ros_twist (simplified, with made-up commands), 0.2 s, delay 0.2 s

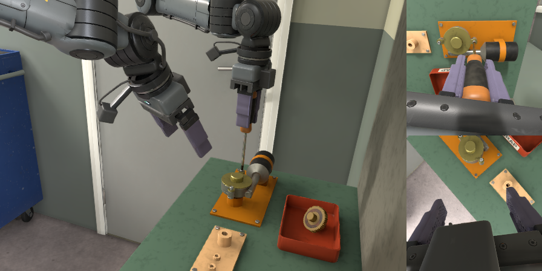R 273 -92 202, 26 44 -86, 86 -51 0, 94. L 346 73 195, -1 -1 -100, 18 98 -1, 28. Base. Camera 505 -634 461, -31 86 -40, 93 36 5

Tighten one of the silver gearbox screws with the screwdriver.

right_twist: {linear: {x: 0.000, y: 0.000, z: 0.000}, angular: {x: 0.00, y: 0.00, z: 0.00}}
right_gripper: {position: 0.094}
left_twist: {linear: {x: 0.002, y: -0.001, z: 0.000}, angular: {x: 0.01, y: 0.00, z: -2.09}}
left_gripper: {position: 0.000}
cmd_vel: {linear: {x: 0.000, y: 0.000}, angular: {z: 0.00}}
